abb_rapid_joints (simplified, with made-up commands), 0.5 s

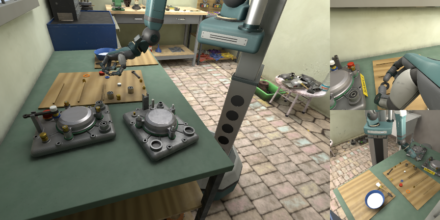R joints -53 52 119 -47 56, 379 480 928, -11 68 -73, 98 20 4, 6, tips 18 32 107, 18 60 109, 6 45 63. Torso joints 747. Base. Camera -133 946 1251, 38 -71 -59, -86 -50 6
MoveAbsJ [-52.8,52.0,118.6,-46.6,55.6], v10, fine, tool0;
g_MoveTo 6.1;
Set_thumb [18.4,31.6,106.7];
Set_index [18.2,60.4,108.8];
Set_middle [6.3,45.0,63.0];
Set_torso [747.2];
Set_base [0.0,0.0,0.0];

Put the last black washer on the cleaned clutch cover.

MoveAbsJ [-64.2,50.2,127.9,-53.9,55.7], v300, fine, tool0;
g_MoveTo 0.0;
Set_thumb [17.4,33.6,104.8];
Set_index [19.3,55.4,105.8];
Set_middle [6.2,45.2,63.5];
Set_base [-0.1,0.0,0.0];
